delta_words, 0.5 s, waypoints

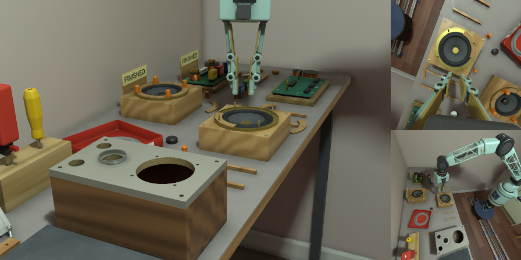R 114 349 1161, -1 100 -1, -99 -1 17, 27. Camera 1316, -1 38 93, 100 2 0

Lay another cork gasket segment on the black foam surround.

R right 66 down 55 away 120 cw 30 tipright 1
